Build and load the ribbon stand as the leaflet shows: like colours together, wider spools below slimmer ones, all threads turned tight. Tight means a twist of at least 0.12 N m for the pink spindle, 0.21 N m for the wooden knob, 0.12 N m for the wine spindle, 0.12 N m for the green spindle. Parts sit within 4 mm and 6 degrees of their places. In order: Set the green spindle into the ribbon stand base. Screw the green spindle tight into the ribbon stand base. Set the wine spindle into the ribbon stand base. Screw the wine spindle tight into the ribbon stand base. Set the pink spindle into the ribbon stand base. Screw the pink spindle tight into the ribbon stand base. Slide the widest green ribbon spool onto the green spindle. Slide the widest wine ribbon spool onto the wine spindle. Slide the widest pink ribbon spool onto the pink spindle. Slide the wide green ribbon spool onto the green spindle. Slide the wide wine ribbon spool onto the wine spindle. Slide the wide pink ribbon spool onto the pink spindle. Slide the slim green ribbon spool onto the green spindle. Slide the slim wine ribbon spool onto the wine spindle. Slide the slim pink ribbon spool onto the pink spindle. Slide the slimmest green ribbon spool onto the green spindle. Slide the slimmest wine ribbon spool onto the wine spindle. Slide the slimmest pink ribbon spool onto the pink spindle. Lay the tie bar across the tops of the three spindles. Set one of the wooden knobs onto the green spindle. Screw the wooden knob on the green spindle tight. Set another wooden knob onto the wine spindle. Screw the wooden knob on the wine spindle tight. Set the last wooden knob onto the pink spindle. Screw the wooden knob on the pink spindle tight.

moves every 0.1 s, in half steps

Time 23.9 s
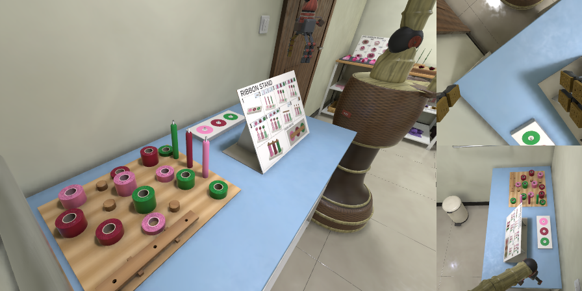C534 R601551533500600500526500403132e688423533

R502498501
B499502497
B498508491
B496517481
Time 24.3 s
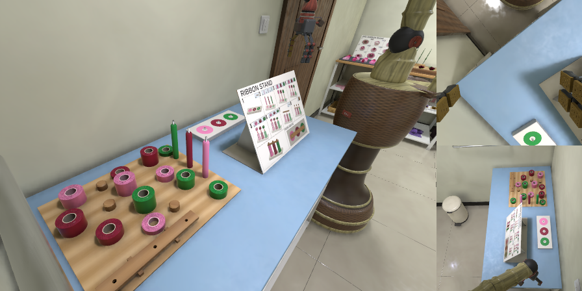C534 R602551534500600500524500403132e689423532

B493526471
B491534462
B489541453
R502496499 B488548446
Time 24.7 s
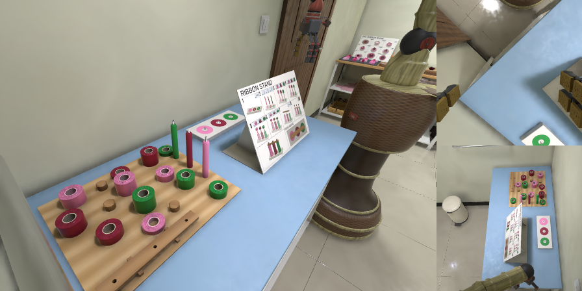C534 R610551535500600500513500401132e695423525

B487553440
B487557436
B486560432
B486562431
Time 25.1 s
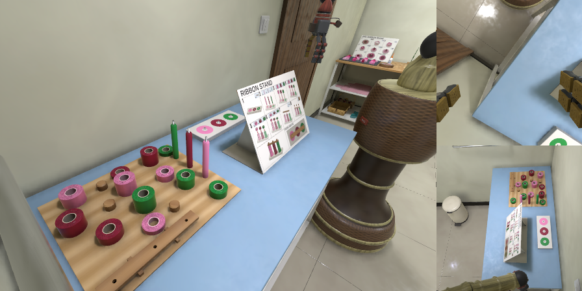C534 R623551537500600500494500400132e704423512

B486562431
B486560433
B486558436
B487554440
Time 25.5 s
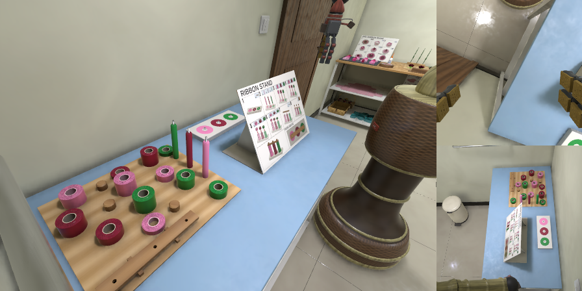C534 R636551535500600500476500403132e711423495

B489548446
B490541453
B491534461
B493526471
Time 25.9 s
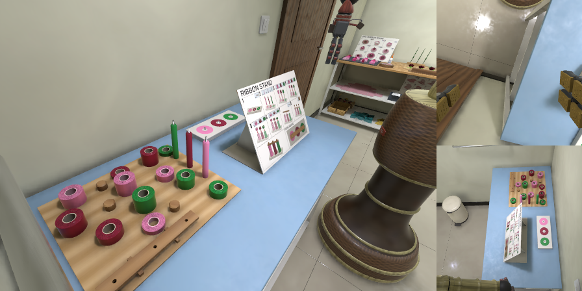C534 R644551533500600500464500407132e714423483

B495517481
B498509491
hold
hold
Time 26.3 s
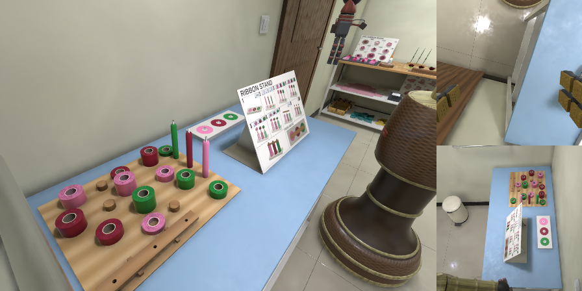C534 R646551532500600500461500408132e715423480

hold
hold
hold
B500502500
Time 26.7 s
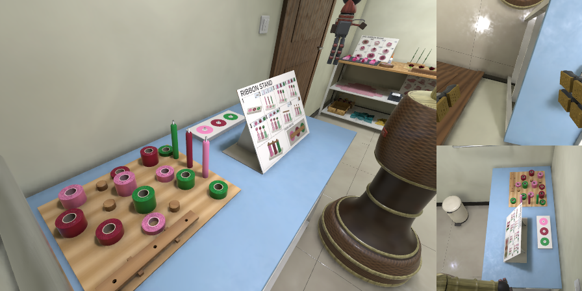C534 R646551532500600500461500408132e715423479

B501507499
B503513498
B505518497
B506524496
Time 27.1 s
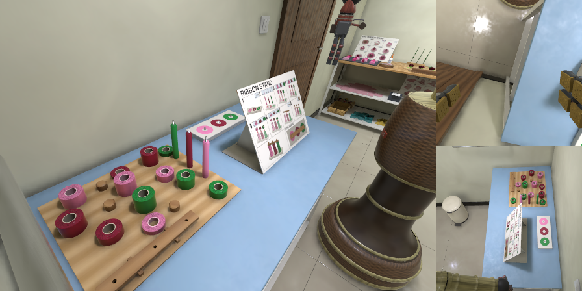C534 R643551528500600500461500408132e712423476

B507530496
B509536495
B510541494
B511546493
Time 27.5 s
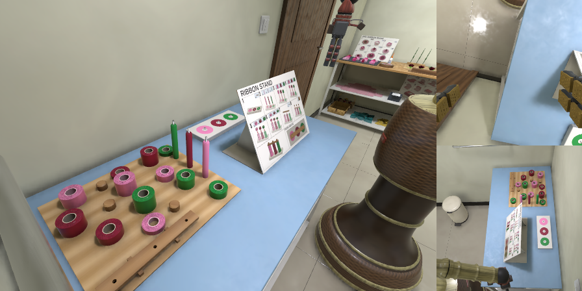C534 R635551518500600500459500409132e704423465

B512551493
B513555492
B514559492
B515563491
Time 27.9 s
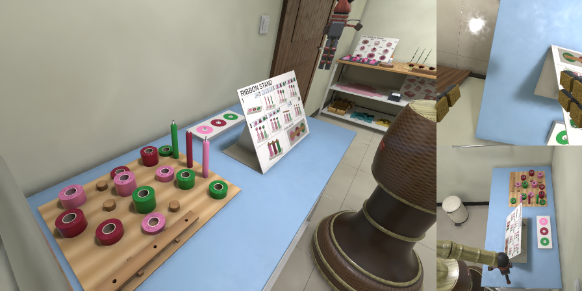C534 R623551501500600500457500409132e691423448

B516566491
B517569490
B518572490
B518574489
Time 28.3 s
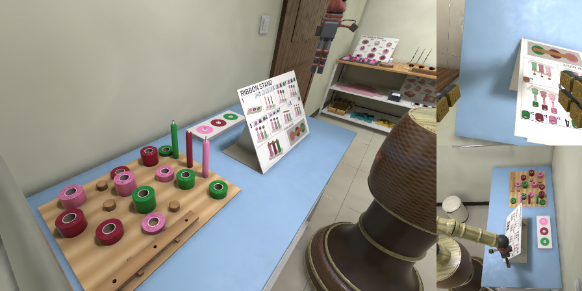C534 R606551481500600500455500411132e674423426

B518575489
B518576489
B519577489
B519577489
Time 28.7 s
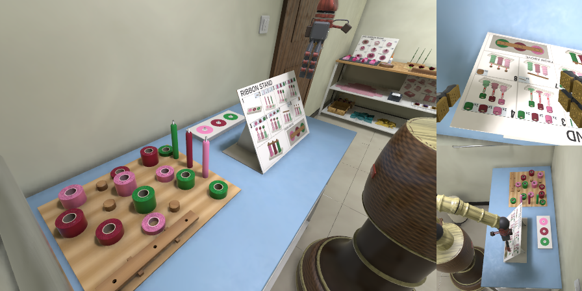C534 R588551460500600500452500412132e654423403

B519576489
B518576489
B518575489
B518573490
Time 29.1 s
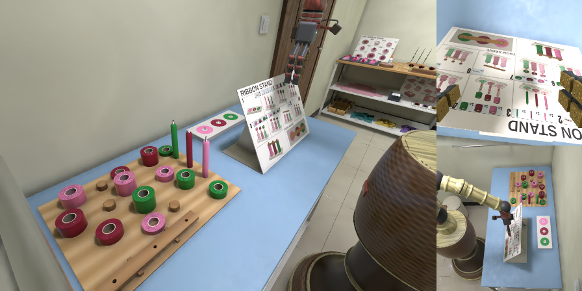C534 R570551440500600500449500414132e634423381

B517570490
B516568490
B516565491
B515561491
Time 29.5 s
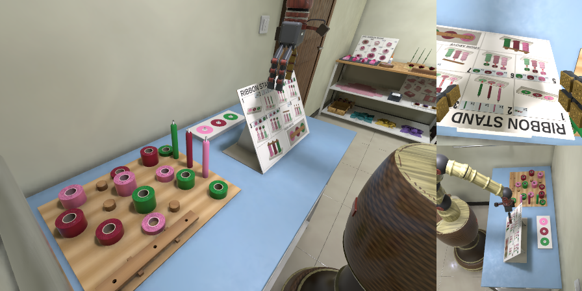C534 R552551422500600500447500415132e615423361

B514557492
B513553492
B512549493
B510544494
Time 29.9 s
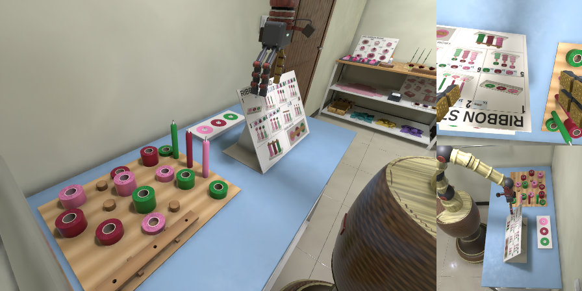C534 R539551409500600500445500416132e599423346

B509539495
B508533495
B507528496
R504498503 B505522497
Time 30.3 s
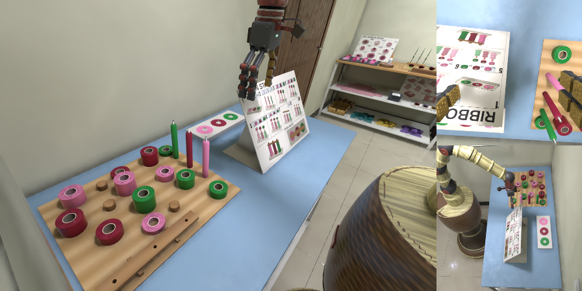C534 R530551401500600500444500417132e589423336

B504516498
B502510498
hold
hold
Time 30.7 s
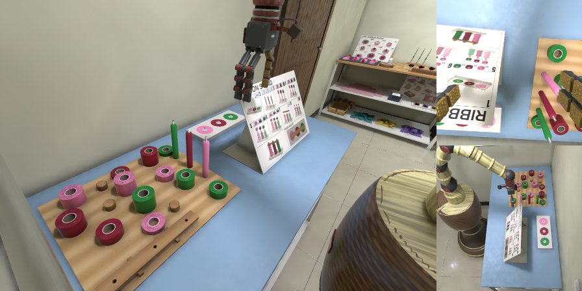C534 R528551398500600500444500417132e586423333

hold
hold
hold
R499480498
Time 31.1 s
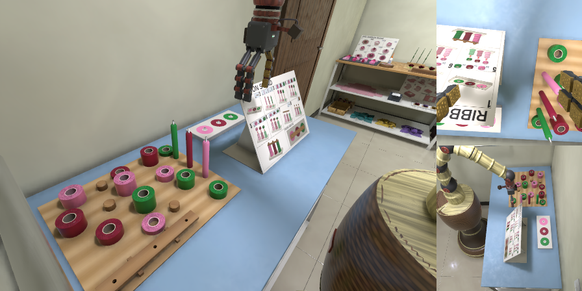C534 R528551399500600500444500417132e586423333

R493462499500500500460
R474452503500500500460
R451460506500500500460
R424484512
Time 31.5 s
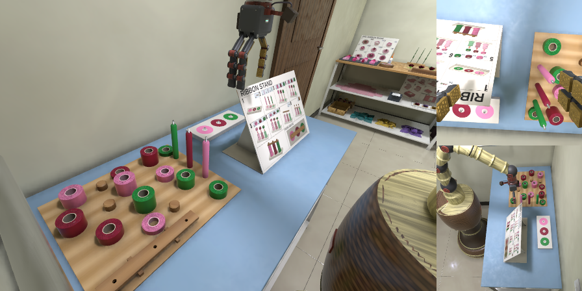C534 R521543400500600500444500417129e585422332

R406510515
R400532514500498500460
R402540513501498502460
R408546512501498502460
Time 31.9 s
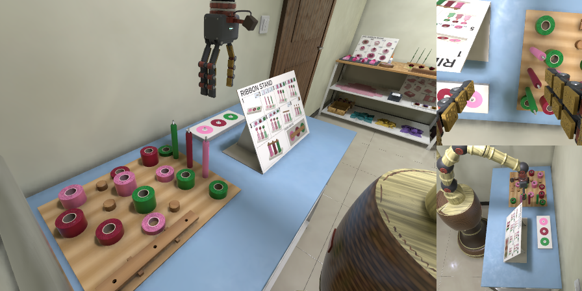C534 R501549403501600500444501417096e571429340

R411548512502498504460
R409552513502498504460
R409552513502500504460
R411550512499500503463
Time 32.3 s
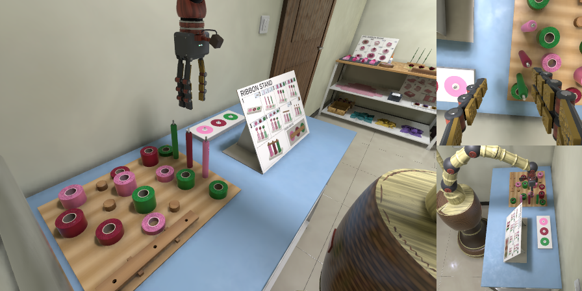C534 R482560406501600500445501417061e556440347

R420546512
R432538510
R449530507
R466518505
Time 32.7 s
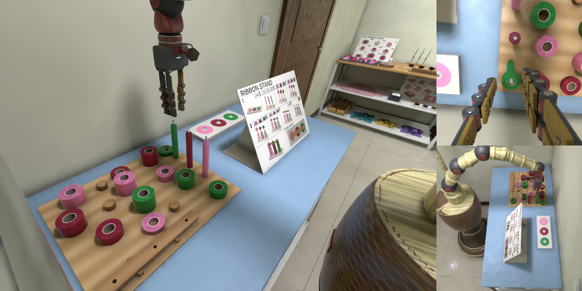C534 R468568408501600499445500417038e545451352

R481510503
R492502502
hold
hold
hold
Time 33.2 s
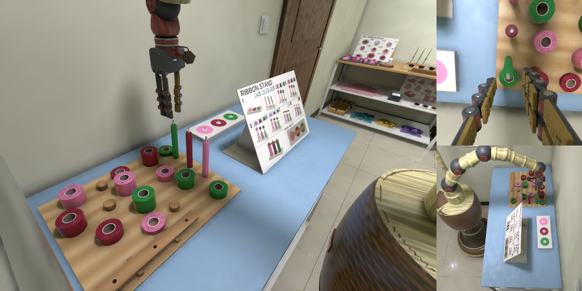C534 R466569408500600500445500416038e543454353

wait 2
R504494500
hold
R504494500
R504496500
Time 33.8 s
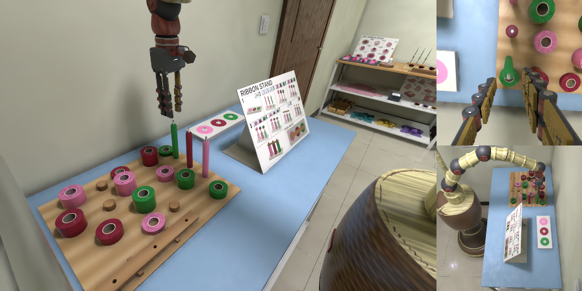C534 R466569408500600500445500416038e543453353

hold
R503498501
R503508501
R503522501
R503546501
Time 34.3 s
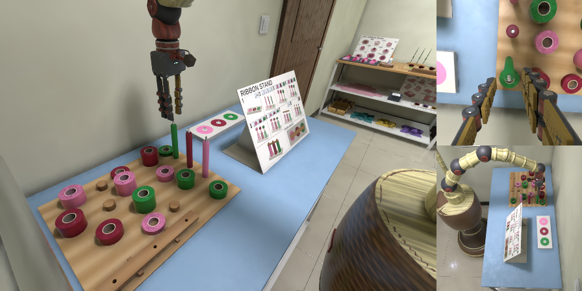C534 R466573408500600500445500416038e543454353

R502566504
R501578502
R503578501
R504566498
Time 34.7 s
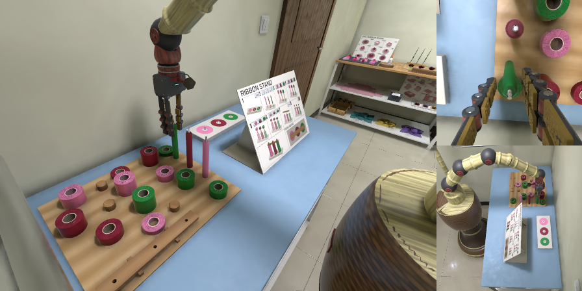C534 R466589409501600499445500416038e539462356

R504554500
R502534499
R504524498501500502473
R502512499
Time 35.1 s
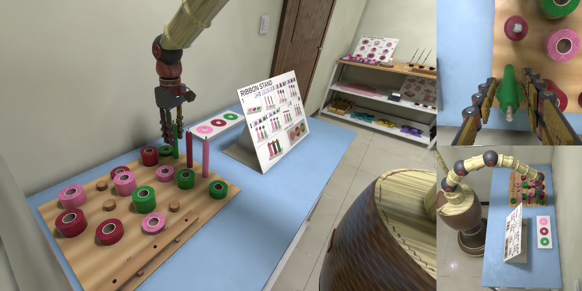C534 R466596409500600500445500416038e537467358

R504506500
R503500501
hold
hold
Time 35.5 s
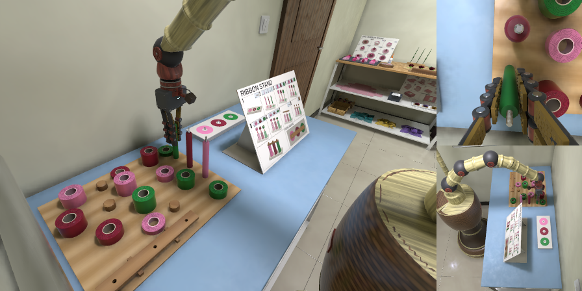C534 R466597409500600500445500416020e537467358

hold
hold
hold
R503474501
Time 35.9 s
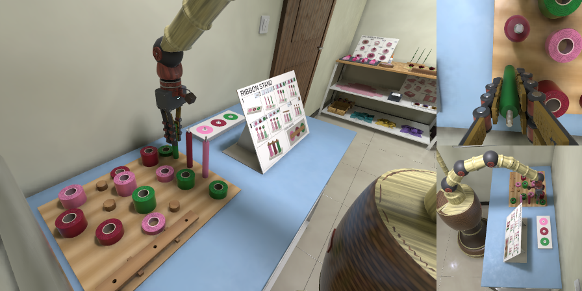C534 R466597409500600500445500416019e537467358

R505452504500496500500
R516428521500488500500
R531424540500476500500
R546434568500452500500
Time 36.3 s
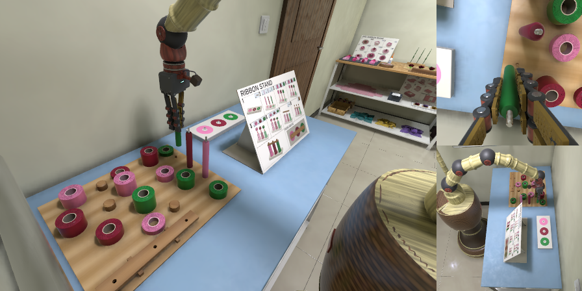C534 R470584414499600500456500410019e541461357

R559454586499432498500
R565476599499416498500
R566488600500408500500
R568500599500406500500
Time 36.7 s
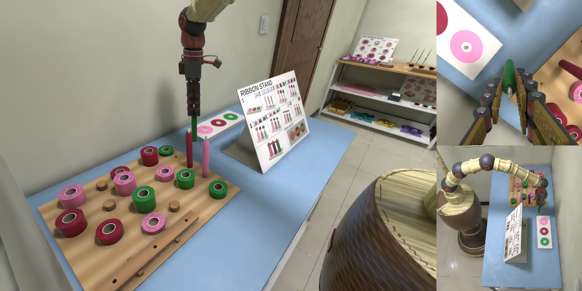C534 R483580434500600499514499401015e548461366

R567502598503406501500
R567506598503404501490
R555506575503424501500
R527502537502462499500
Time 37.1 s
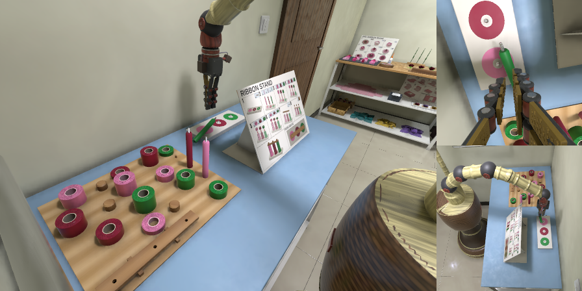C534 R495582452500600499566500425011e554466376

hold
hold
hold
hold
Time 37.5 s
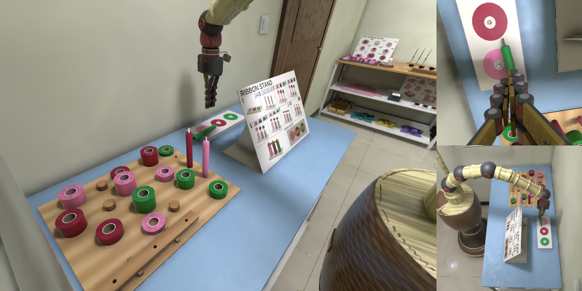C534 R495581452500600500567500425000e554466377

hold
R504508500500496500500
R506522503501492502538
R511540508500482500500
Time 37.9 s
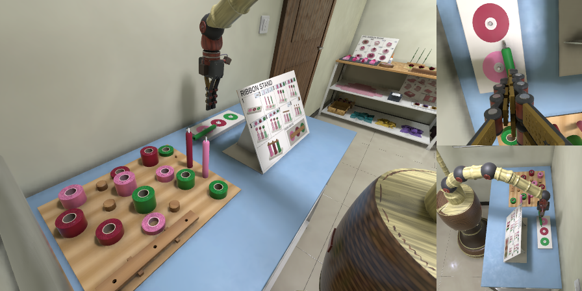C534 R495585453500600500569500428000e554467378

R513548511500474500500
R512548509500474500500
R509538509501478502500
R507524505501486502500
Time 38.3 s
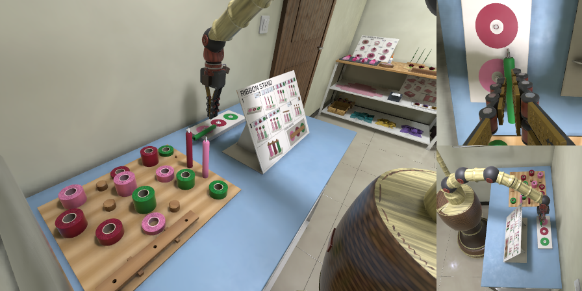C534 R497594455500600500581500441012e553473381

R505512502
R504504498
hold
hold
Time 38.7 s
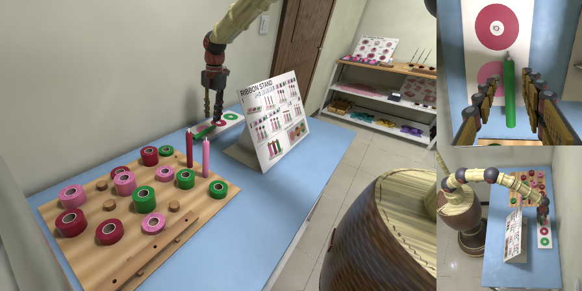C534 R498596455500600500581500442038e553475382

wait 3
R500494496
hold
R500496496
hold
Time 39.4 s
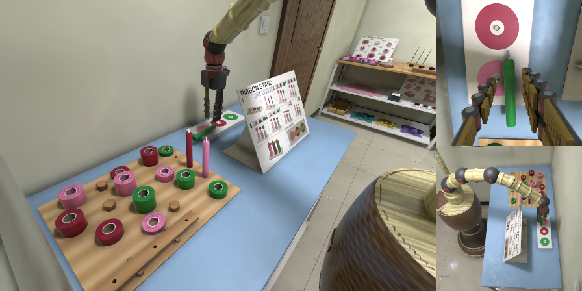C534 R498596455500600500581500442038e553474382

hold
R501514497
R501532497
R503550496
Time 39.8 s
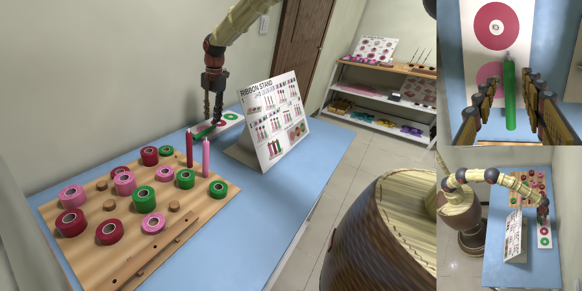C534 R498599455500600500581500442038e553477382

R500550500
R501540497
R501522497
R503510496
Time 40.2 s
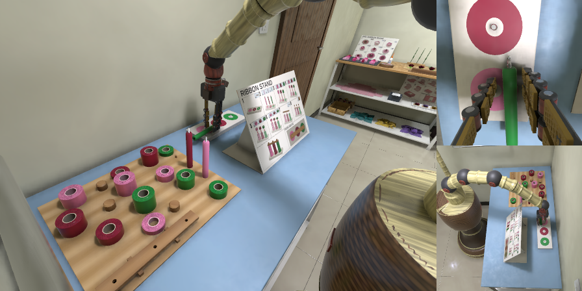C534 R498608456500600500581500442038e551482384

R503508496
R501504497
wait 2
R501498497500500500490
R501498497500500500490
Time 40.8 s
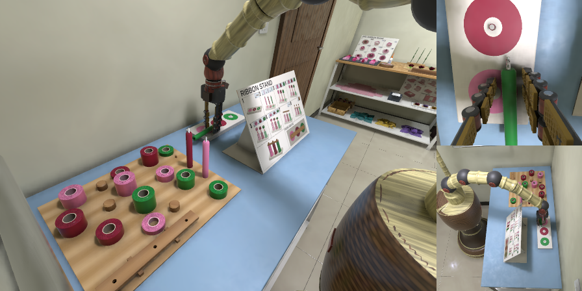C534 R498609455500600500581500442038e551483384

R501498497500500500490
hold
hold
R501498497500500500490
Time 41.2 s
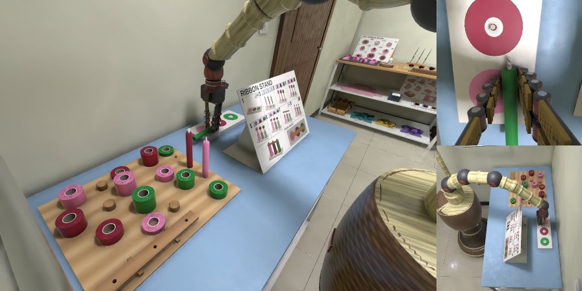C534 R498610456500600500581500442027e551483384

R502498495500500500483
hold
hold
R501496497
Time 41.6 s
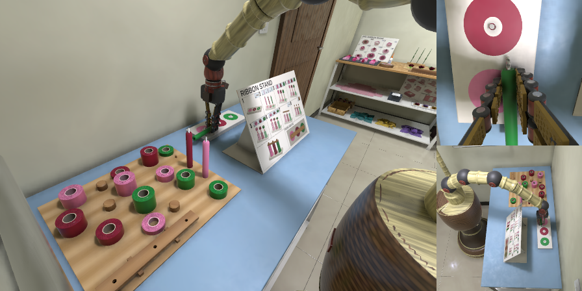C534 R498610455500600500581500442019e551483384

hold
hold
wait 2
R501478497
R501454497502500499500
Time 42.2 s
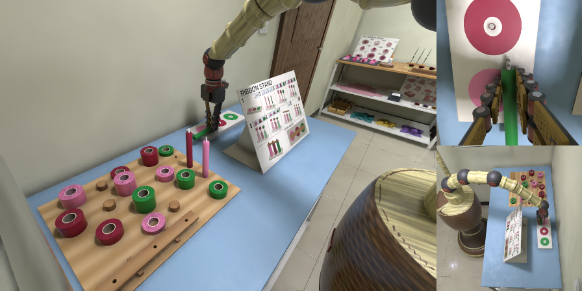C534 R498608455500600500581500442019e551482384

R497418490505498497500
R497400479511496492500
R494398464520494487500
R492412452526492481500
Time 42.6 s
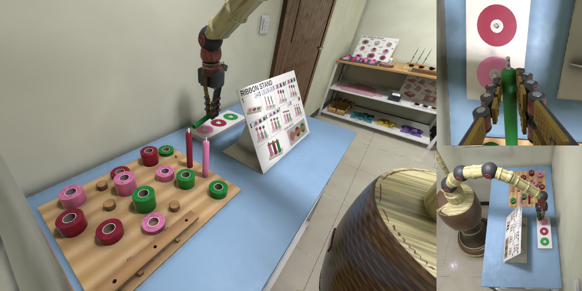C534 R497589451505599510583501444019e552468376

R490432448530492479500
R491444446531492478500
R494454444533492477500
R497456440534490479500
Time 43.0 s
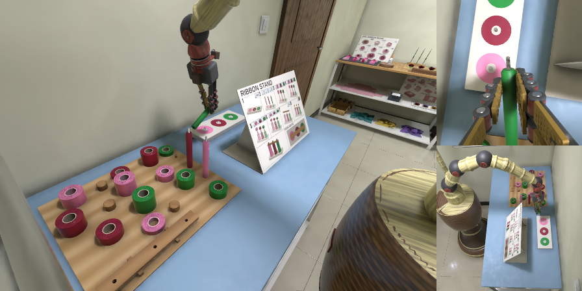C534 R495579440518593533586501450019e549457361

R499462436532490480500
R502466433532492480500
R505470434533492482500
R508472432535492481500
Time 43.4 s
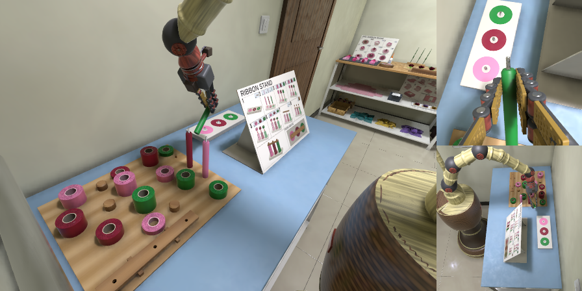C534 R495572427527579555590501456019e546451347

R513476432534492483500
R518480433534492483500
R523482435534490483500
R526484435534490483500
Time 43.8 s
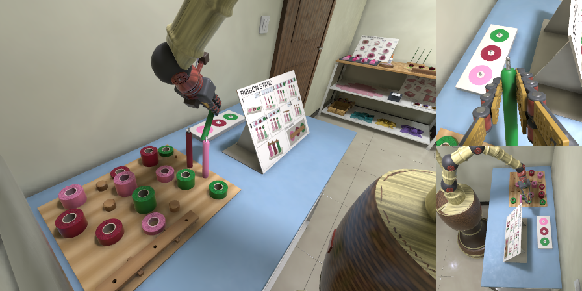C534 R499569413530560574593500462019e544450334

R529484436535492485500
R534488438536492487500
R538490440536492487500
R543492442536492487500
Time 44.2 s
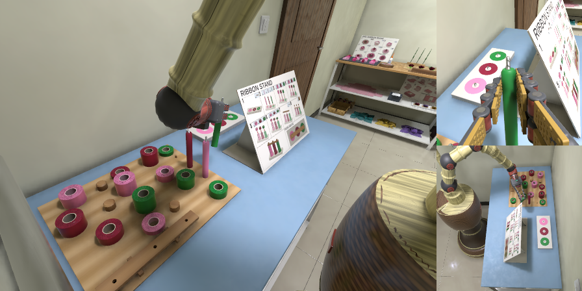C534 R505566400529536588595501468019e541453324

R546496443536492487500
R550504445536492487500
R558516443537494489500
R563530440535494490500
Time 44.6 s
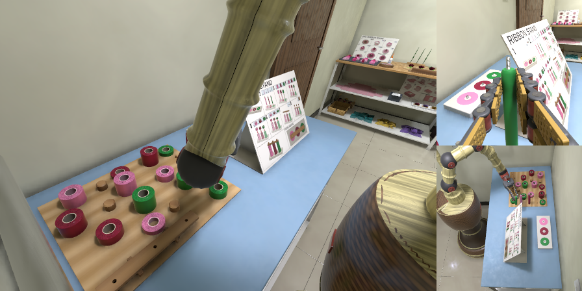C534 R515568388526511596597501474019e536462316

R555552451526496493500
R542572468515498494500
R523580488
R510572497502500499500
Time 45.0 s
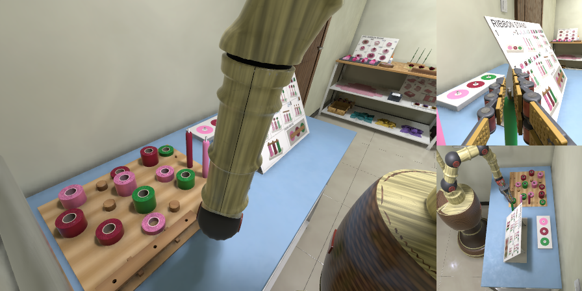C534 R521581382524498597597500476012e527479312

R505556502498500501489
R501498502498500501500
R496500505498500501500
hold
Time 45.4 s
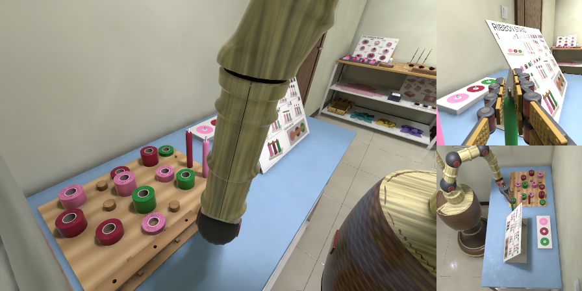C534 R520581382524494597597500476010e525483313

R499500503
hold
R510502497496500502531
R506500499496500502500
